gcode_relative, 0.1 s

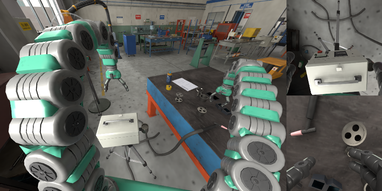R 699 -512 175, -2 0 -100, 70 71 -1, 55, tips 0 -40 146, 12 32 147, -12 32 147. L 559 270 329, 0 -1 -100, 11 -99 1, 126, tips 0 75 145, 12 -74 147, -12 -74 147. Camera 36 11 704, 78 11 -61, 13 -99 0

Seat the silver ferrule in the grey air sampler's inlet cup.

T1 G91 G1 X16.9 Y0.5 Z-16.5 A0.0 B-0.1 C-1.4 S46.4
T1 M100 (thumb) 0.0 -5.4 -1.0
T1 M100 (index) 0.0 -1.3 -1.0
T1 M100 (middle) 0.0 -1.3 -1.0
T2 G91 G1 X-2.3 Y19.1 Z0.1 A0.0 B0.0 C2.3 S126.1
